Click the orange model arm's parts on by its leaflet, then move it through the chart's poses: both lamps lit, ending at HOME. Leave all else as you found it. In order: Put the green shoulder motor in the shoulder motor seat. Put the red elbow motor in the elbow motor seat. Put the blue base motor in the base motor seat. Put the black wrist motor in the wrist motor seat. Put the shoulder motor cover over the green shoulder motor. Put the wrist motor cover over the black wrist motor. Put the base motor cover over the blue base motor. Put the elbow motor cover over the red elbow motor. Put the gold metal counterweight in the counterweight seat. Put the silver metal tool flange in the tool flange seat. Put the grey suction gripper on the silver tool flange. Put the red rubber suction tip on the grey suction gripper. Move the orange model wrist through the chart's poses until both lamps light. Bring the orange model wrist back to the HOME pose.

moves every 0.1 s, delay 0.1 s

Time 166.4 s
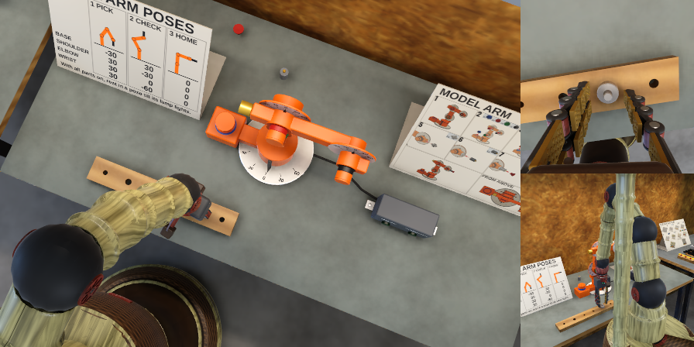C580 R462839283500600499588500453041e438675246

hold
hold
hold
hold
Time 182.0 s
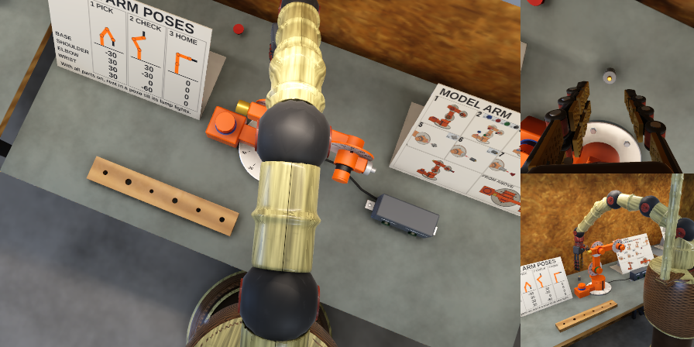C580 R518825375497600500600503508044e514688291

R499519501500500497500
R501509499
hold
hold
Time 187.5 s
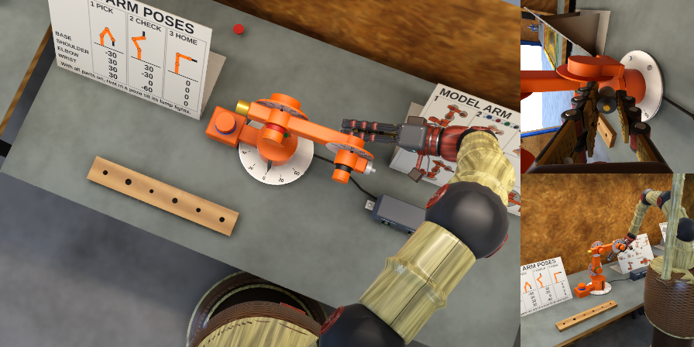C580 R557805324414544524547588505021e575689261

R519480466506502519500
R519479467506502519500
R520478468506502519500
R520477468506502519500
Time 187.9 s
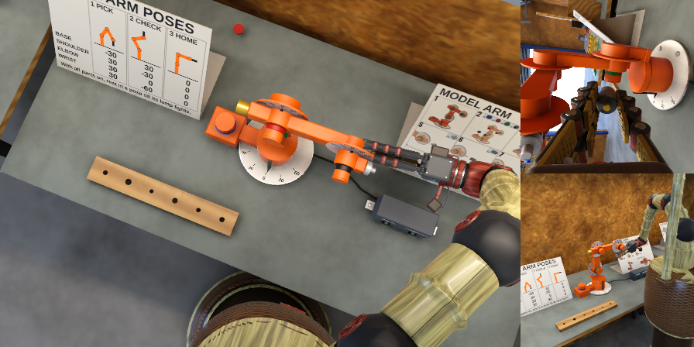C580 R565797310406518530522597511021e586696252

R520477469506501518500
R519476471506501517500
R514475474505500514500
R507475478503500510500
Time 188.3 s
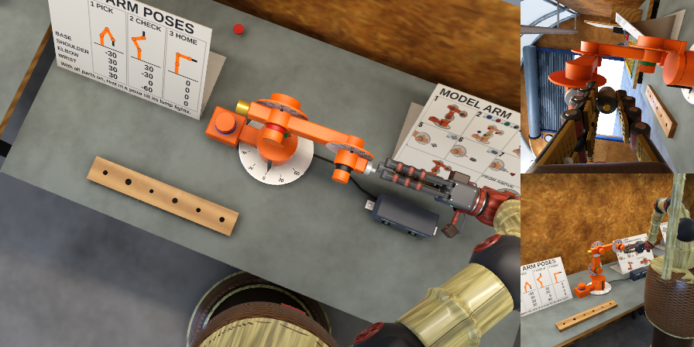C580 R574788298406492534499598518021e594703244

R497480488502499505500
R489487496501499502500
R489494500
hold
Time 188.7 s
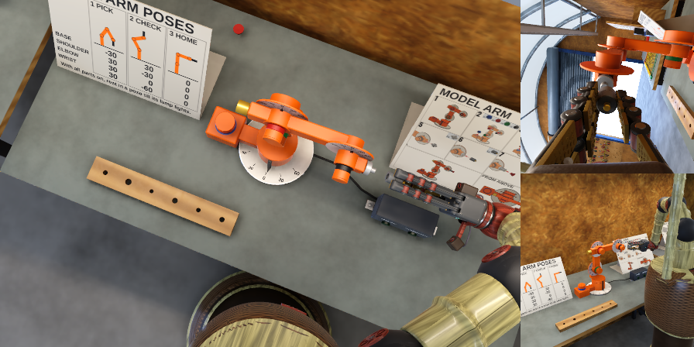C580 R575781292407483533490597522021e595701242

hold
hold
Re504503505
hold
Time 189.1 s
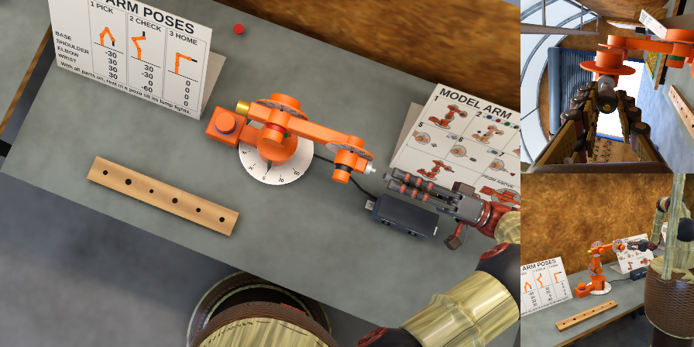C580 R574780292407482533489597522021e594701242

R494496501500500499500
R488493503499500497500
R486491504499500496500
R488494503
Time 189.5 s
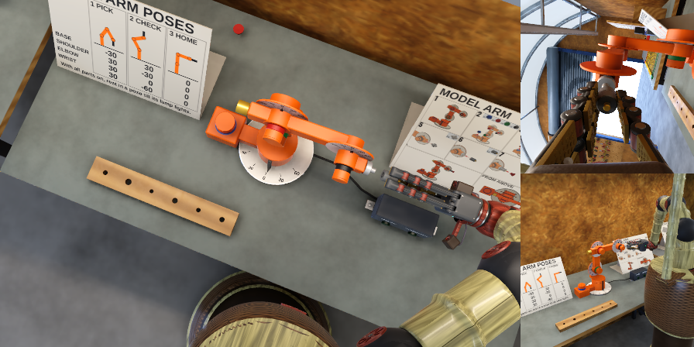C580 R572779293407484533490597521021e594698243

R492497502
R493498502
R493497502
R492497501
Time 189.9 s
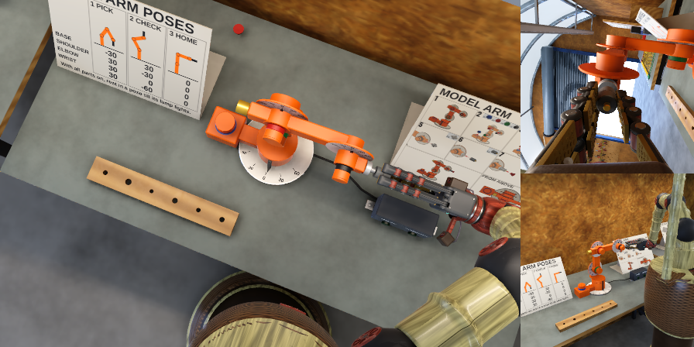C580 R568778294407486533493598521021e592695244

R493496500499500498500
R496493500498500494500
R498491499497500491500
R499490499497499490500
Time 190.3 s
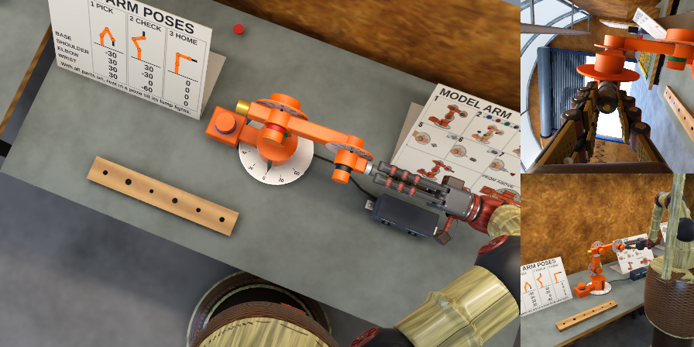C580 R566777295406490533496598519021e590691244

R499490499496500490500
R498489499496500490500
R498489499497500490500
R498490499497499491500
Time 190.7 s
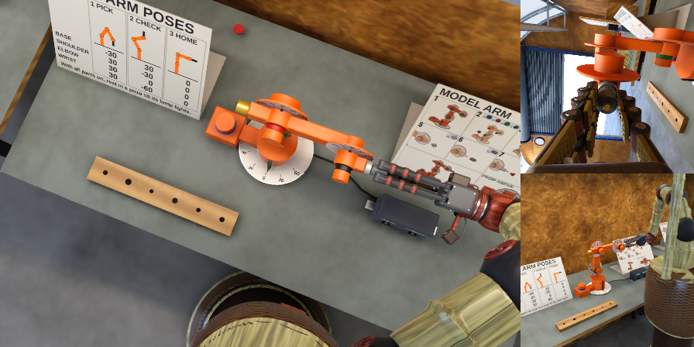C580 R566774295406506534511598514021e587679241

R496492500497499493500
R493495501
R491498502500500499500
R489500502
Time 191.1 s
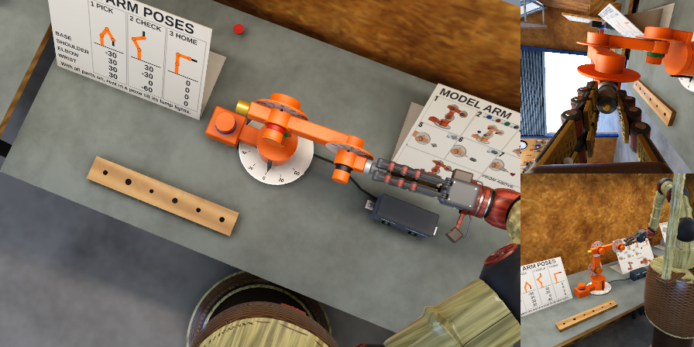C580 R566771295407517533521597510021e584671240

R488501503
R488501503
hold
hold
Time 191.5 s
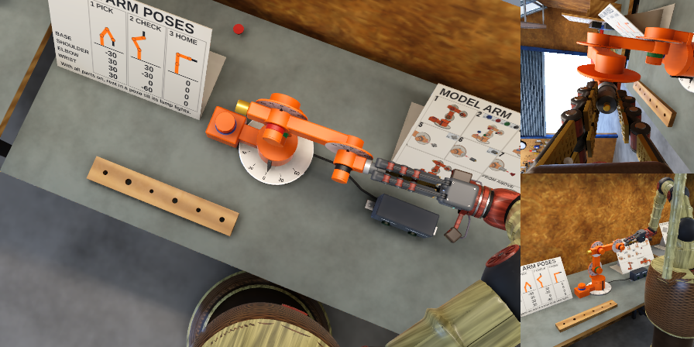C580 R565771295407517533521597510021e583670241

hold
hold
hold
R494499501500500501527
R497498500
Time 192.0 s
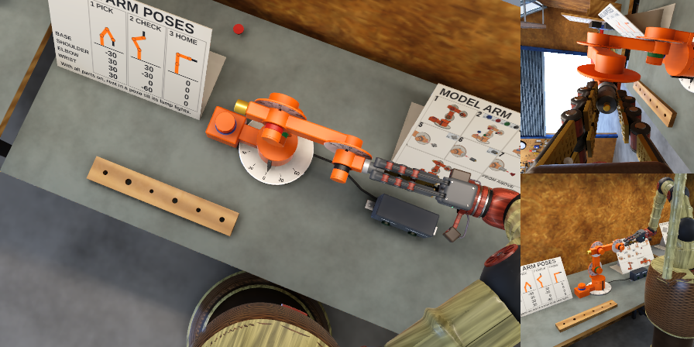C580 R565771296407517533521597510021e583670241

hold
R498497499
R505496497
R515495494
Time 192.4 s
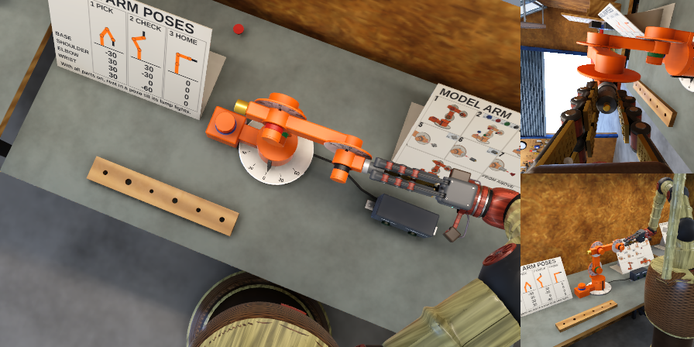C580 R564771296407517533521597510024e583670240

R527494490
R531493491500500499500
R525492507499500496500
R512493526497500492500
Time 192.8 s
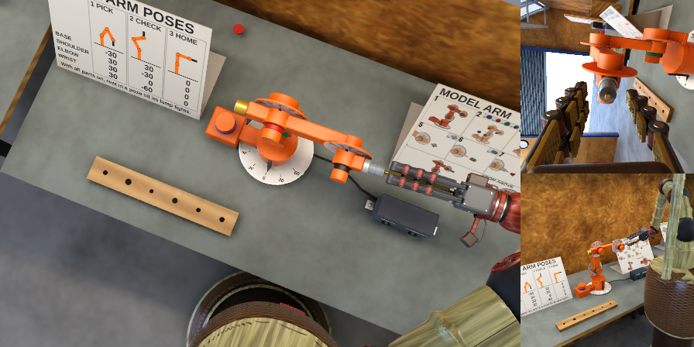C580 R574769293407517533521597510049e587672237

R494499541495500487500
R482506546494500483500
R477513545494500482500
R478519543494500482500
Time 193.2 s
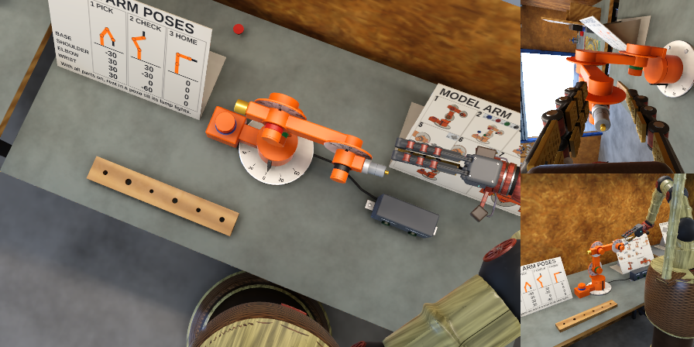C580 R575770307411533531536593505049e581668243

R480526540494501482500
R481530538494501481500
R482534535494501481500
R482536534494501481500
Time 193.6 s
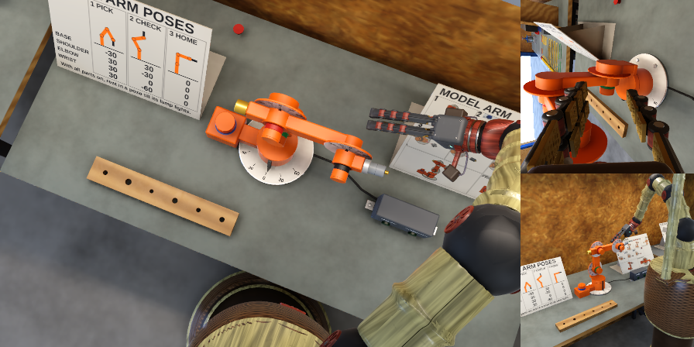C580 R567780324422557526558581497049e570665253

R483539532494501481500
R483539531494500481500
R484540530494500481500
R485539530494501482500
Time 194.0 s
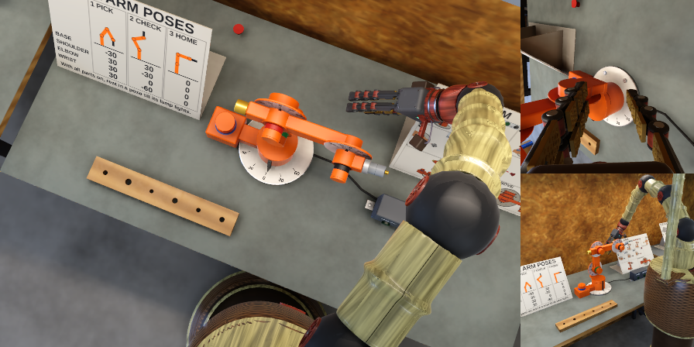C580 R560797338440577520577563490049e560668264

R486535529495501484500
R487530527497500487500
R489524523499500492500
R491518518500501496500
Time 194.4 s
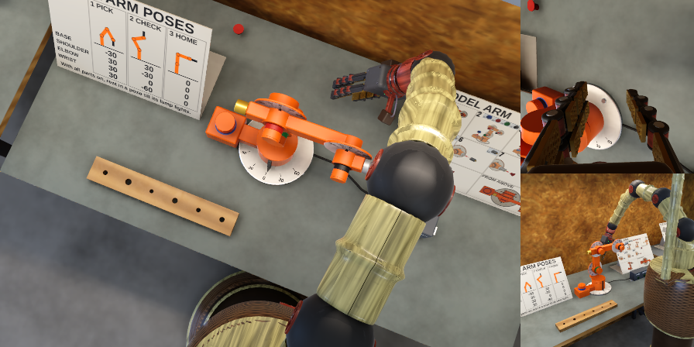C580 R554812351458590514589544486049e550676274

R495509509
hold
hold
hold
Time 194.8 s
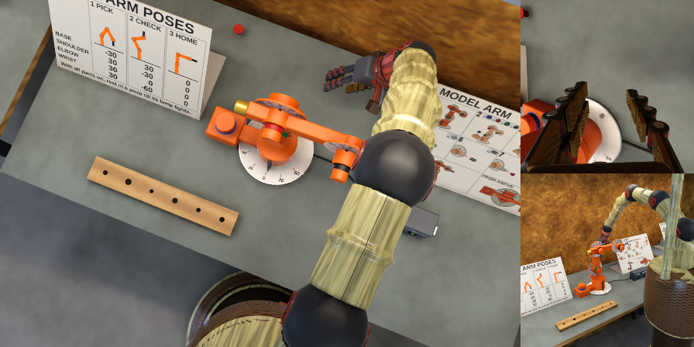C580 R552817357461591513590541486049e547680278

R500499499
B500506500
B501517500
B501531500
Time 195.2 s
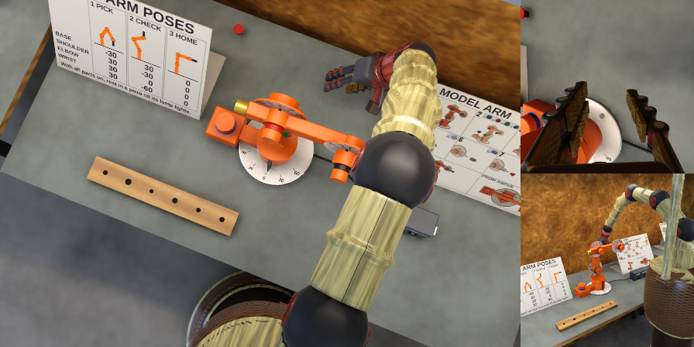C580 R551817357461591514590541486049e546680278

B501543500
B501552500
B501559500
B501563501
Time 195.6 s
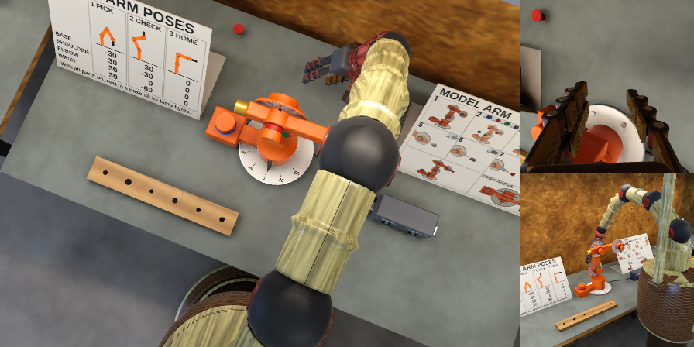C580 R536817363461591514590541486049e531680285

B501564501
B501562501
B501557500
B501549500
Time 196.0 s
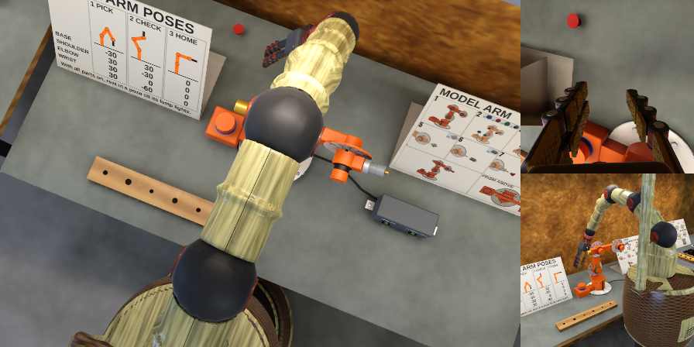C580 R511817373461591514590541486049e507680294

B501538500
B500526501
B500513500
hold
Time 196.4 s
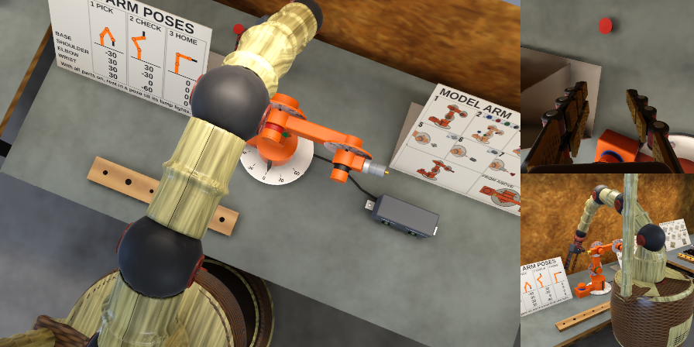C580 R496817380461591514590540486049e492680300

hold
hold
hold
R496502507499500499500
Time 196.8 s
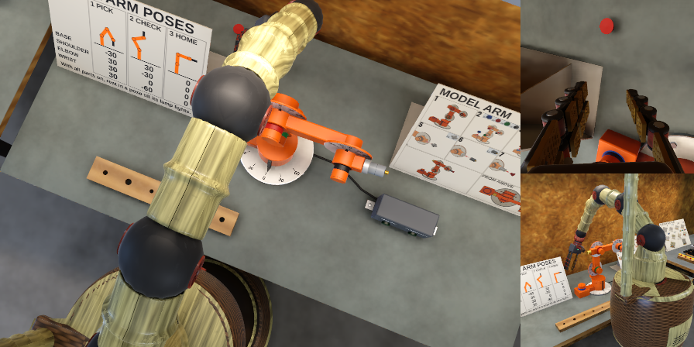C580 R496817380461591514590541486049e491680301

R496507515498501498500
R499514521496502495500
R502519524494504491500
R504525527493505488500
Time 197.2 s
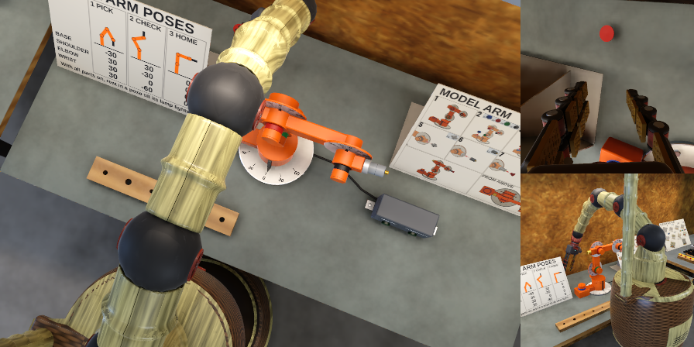C580 R495820385464593511591537483049e489686305

R502526529493506486500
R491520530494507485500
R480510530496507484500
R476505526498506486500
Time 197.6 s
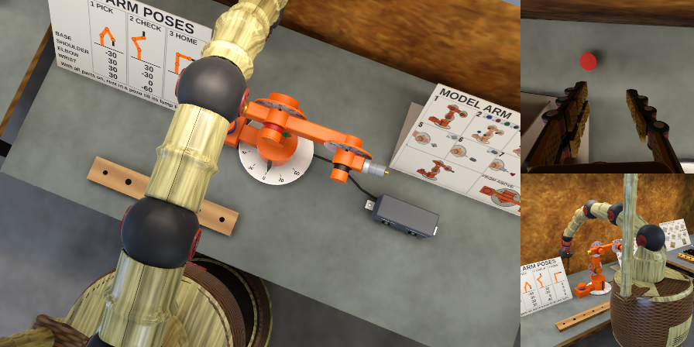C580 R495831398482598502594518473049e481702313

R479506519499505488500
R486509511499504492500
R492510507500502496500
R498507502
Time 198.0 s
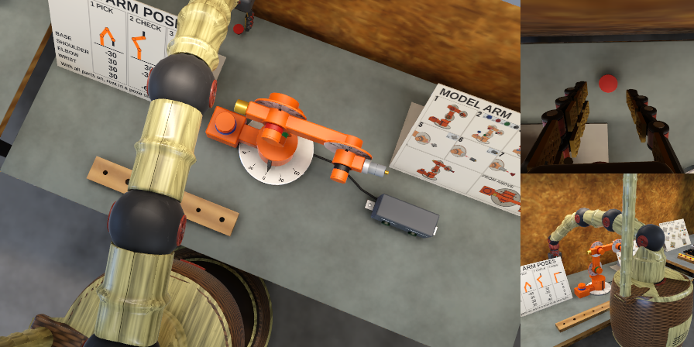C580 R486835407499600500594501465049e470712317

hold
R500497498
hold
hold
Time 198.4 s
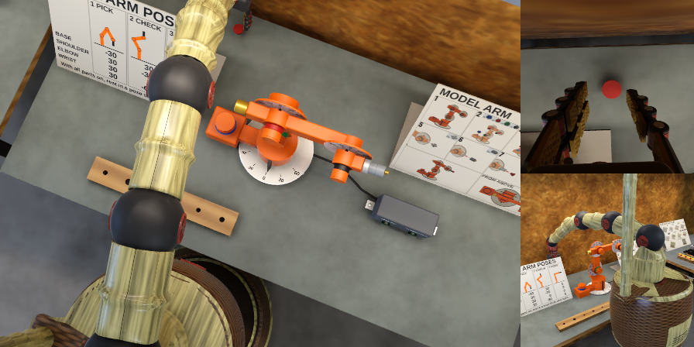C580 R486837408500600500594500465049e469715317

hold
R500498498
R499498498
hold
hold
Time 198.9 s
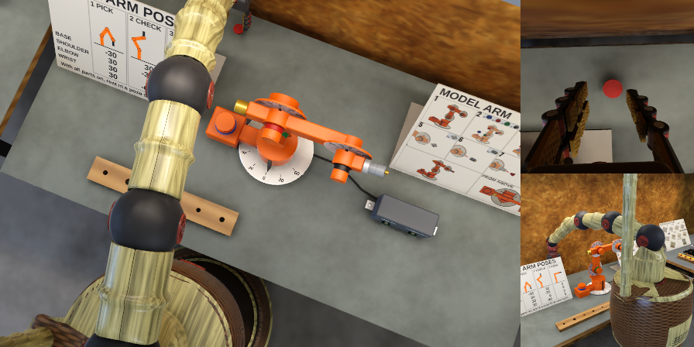C580 R485837408500600500594500465049e469715318

hold
R503503497
R506510496
R506515495
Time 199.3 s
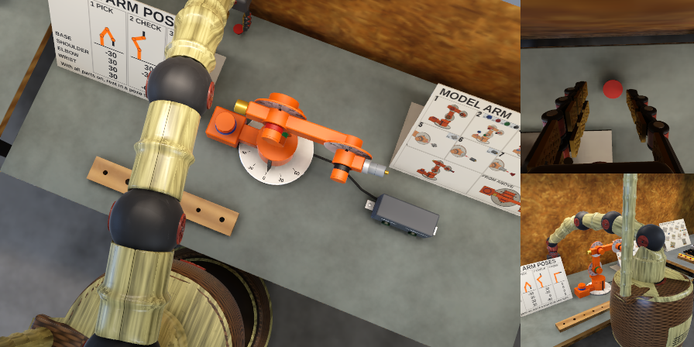C580 R486839408500600500594500465049e469715318

R504515497
R502512498501500499500
R500509497
R499503497
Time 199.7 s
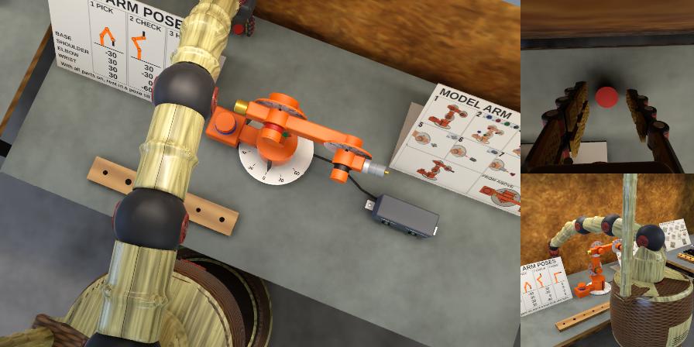C580 R487846407500600500594500465049e470722317

R500500497
hold
hold
R500497498500500500465
hold
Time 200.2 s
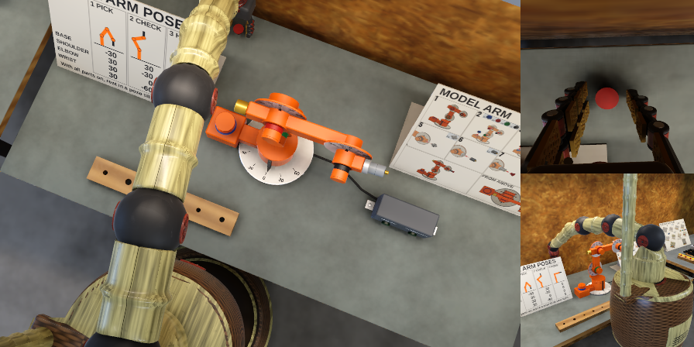C580 R487847407501600500594499465049e469723317

hold
hold
hold
hold
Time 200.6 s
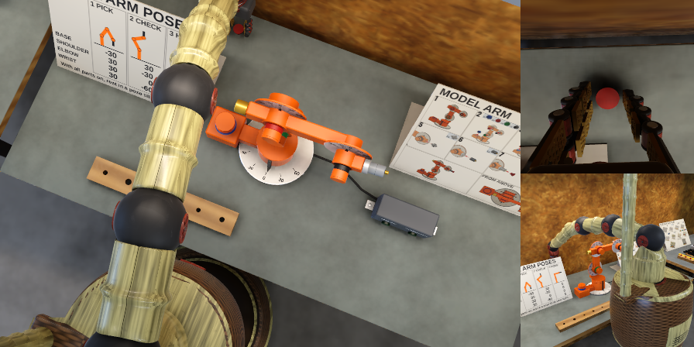C580 R487846407501600500594499465035e469723317

hold
hold
hold
hold
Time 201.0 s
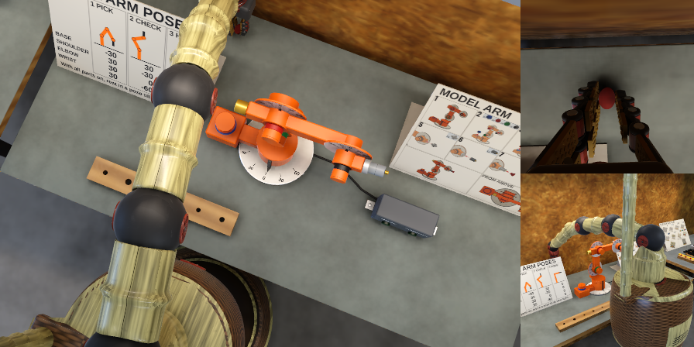C580 R487846407501600500594499465019e469723317

R501496498
R502488497500500501494
R504479496501500502500
R510472491503500506500
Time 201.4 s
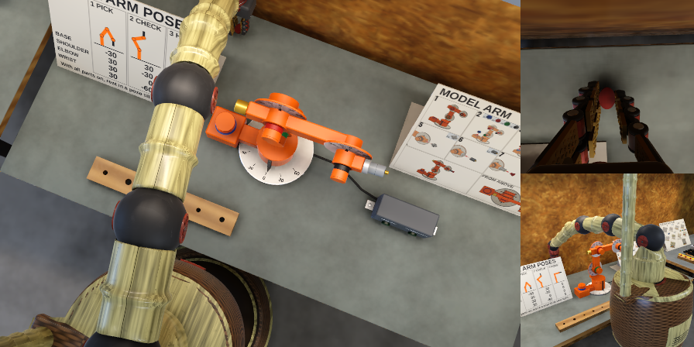C580 R488844407500600500594500465018e470721317

R516471485505500510500
R521470482507500515500
R520468482507499517500
R507464487507499519500
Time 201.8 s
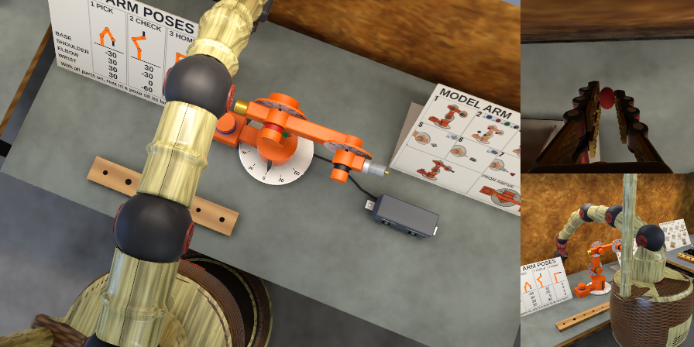C580 R494833402485599508592517466018e478705314

R490460494507499519500
R478460500507499520500
R474459502507499520500
R475458501507499520500
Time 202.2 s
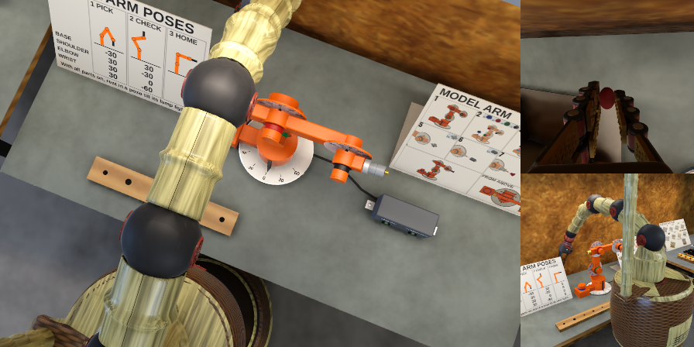C580 R489817400460590518585544470018e486693308

R479456499507499521500
R484453495506499521500
R489453491505499521500
R493453489505499520500
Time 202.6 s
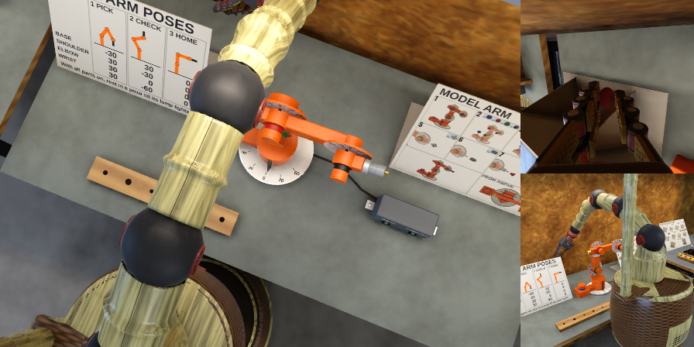C580 R481799400437574525570567475018e490687305

R495457488505499518500
R496461489503499513500
R497467491502499508500
R498479494
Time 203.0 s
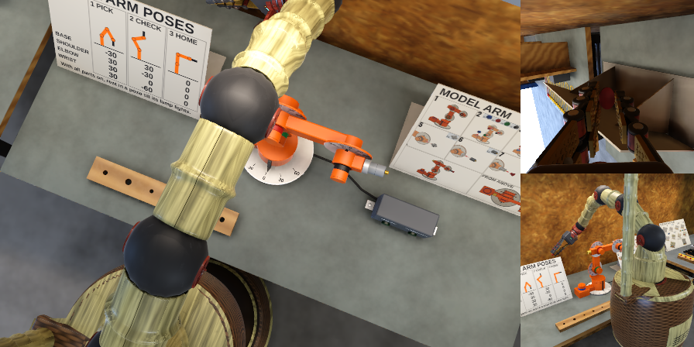C580 R479783396423558528554582480018e494681300

R499492497500500502500
hold
hold
hold
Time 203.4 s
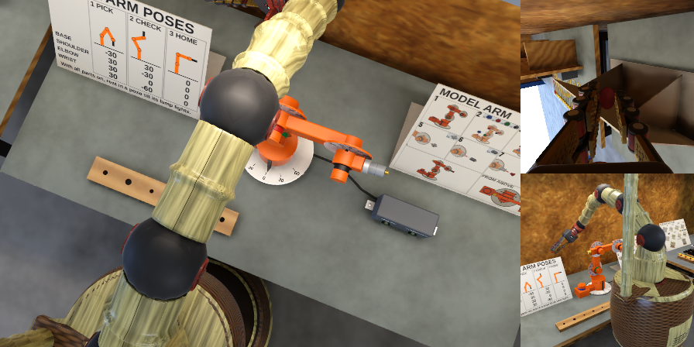C580 R479780395422556528552583480018e495679299

hold
B500499500
B498495500
B497488500
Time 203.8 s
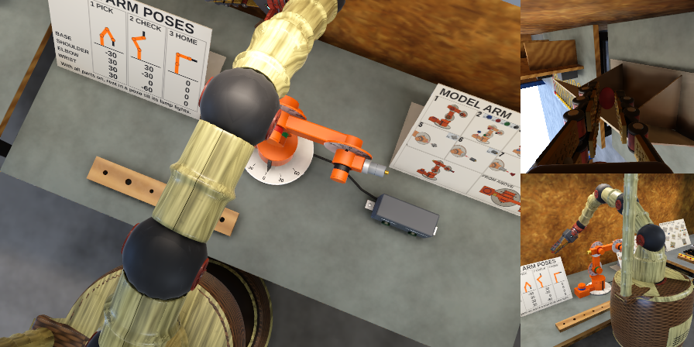C580 R479780395422556528552583480018e495679299

B495481500
B494475500
B492469500
B490463500
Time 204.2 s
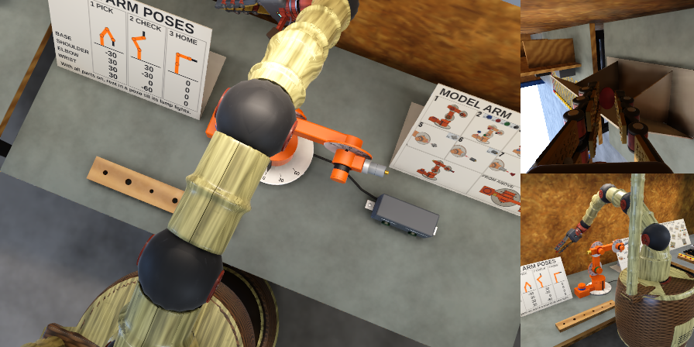C580 R487780390422556528552583480018e501679295

B489457500
B488453499
B486448499
B485444500
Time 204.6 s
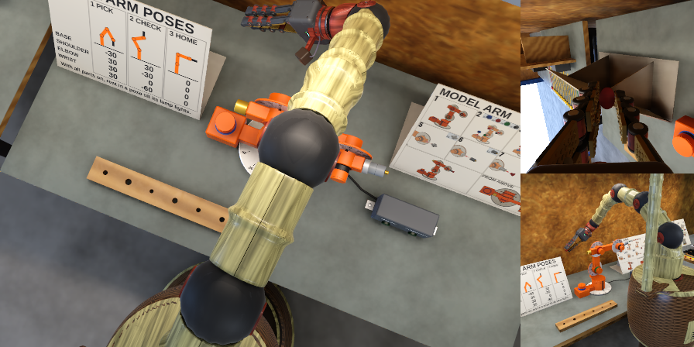C580 R502780379422556528552583480018e515679284

B485441500
B484438499
B483436499
B483434500
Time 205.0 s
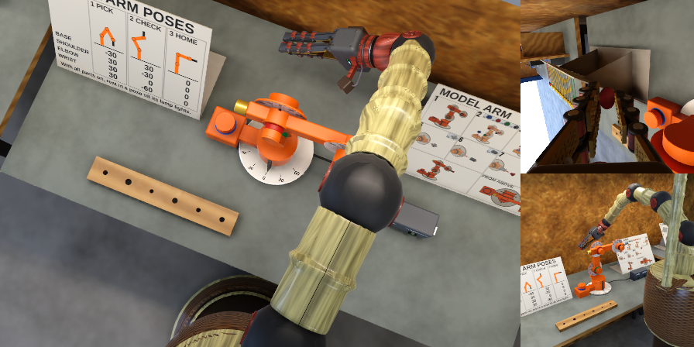C580 R523780364422556528552583480018e535679270

B483434500
B483434499
B483434499
B483435499
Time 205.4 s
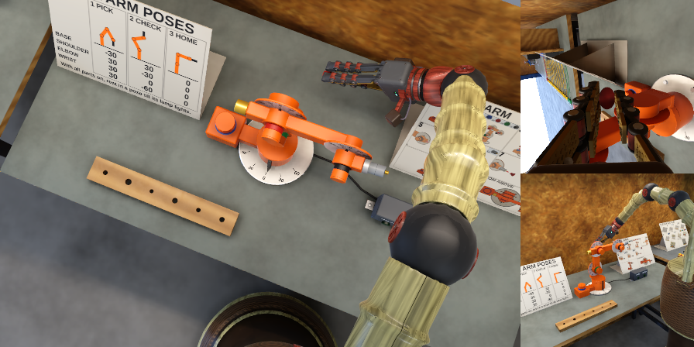C580 R546780347422556529552583480018e558679253

B483438500
B484441500
B485444500
B486447499
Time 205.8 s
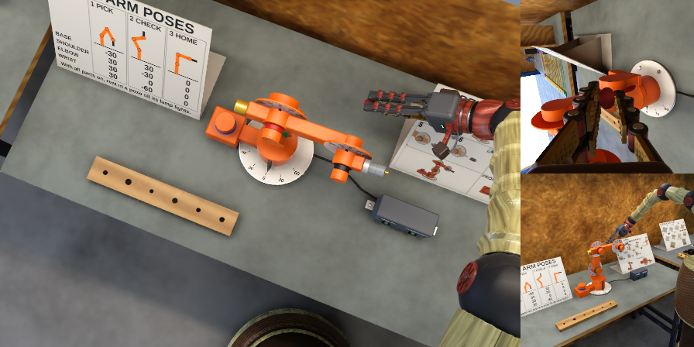C580 R568780331422556529552583480018e580679237

B488451499
B489457500
B490462500
B491468500
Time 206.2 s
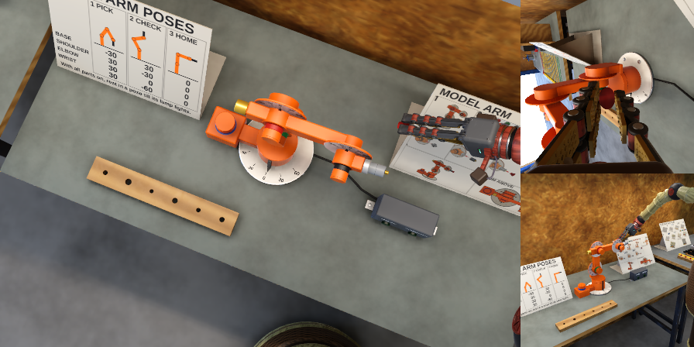C580 R585780320422555529552583480018e597679225

B493474500
B495480500
B497487500
B499493500
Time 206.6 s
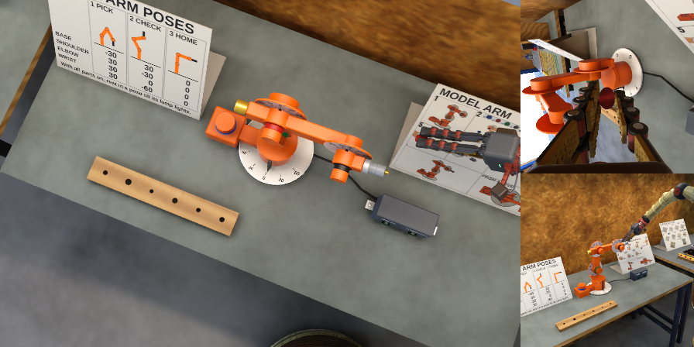C580 R593780313422556529552583480018e607679218

hold
hold
hold
hold
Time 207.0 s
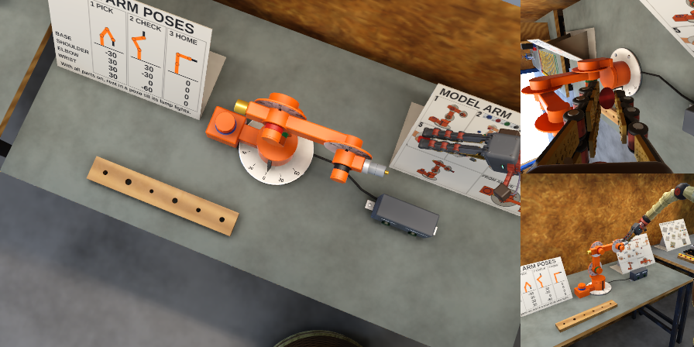C580 R594780313422556529552583480018e609679217

hold
hold
hold
hold
R498495491501500501500
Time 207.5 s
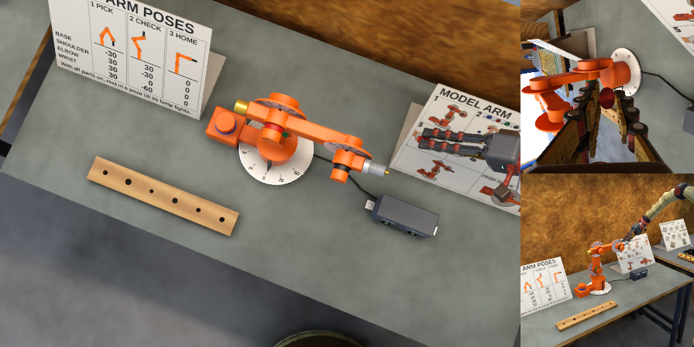C580 R594780313422556529552583480018e609679217

R496491483501500503500
R494488477502500507500
R493487476503499510500
R492487473505499513500
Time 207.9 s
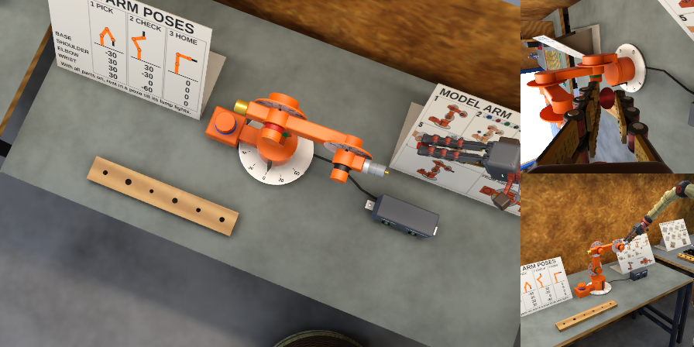C580 R592778308420552530548586481018e609675214

R491486470505499515500
R490484469505499515500
R489485470505499514500
R488487474505499513500
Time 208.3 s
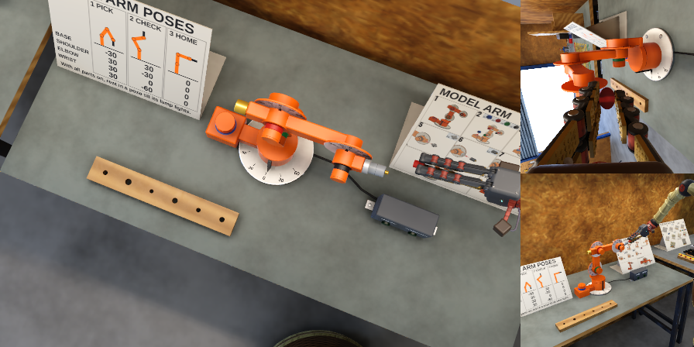C580 R588772296412534532531594487018e612673210

R486490481504499511500
R485494490502499507500
R486498497501499504500
R490499499
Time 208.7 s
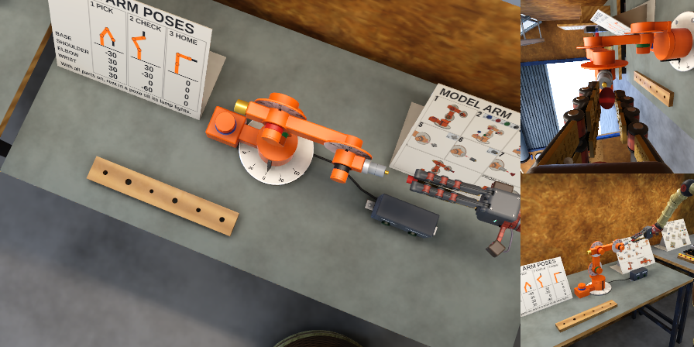C580 R583768289408518533517598492018e612674209

hold
hold
hold
hold
